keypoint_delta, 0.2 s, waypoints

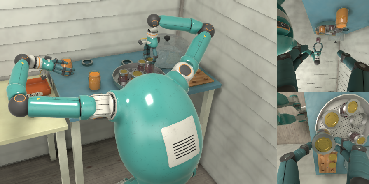R 111 839 1615, -1 100 0, -43 -1 90, 54, tips 0 -35 145, 12 36 146, -12 36 146. L -323 810 1432, 82 34 46, -49 0 87, 77, tips 0 48 145, 12 -46 146, -12 -47 146. Base. Camera 1058, 3 55 83, 100 -5 0

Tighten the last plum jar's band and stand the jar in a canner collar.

R509500503496500513507500486t500535487i500470492m500472493 L500501501498499503502499495t500501500i500500500m500499500 B500500500
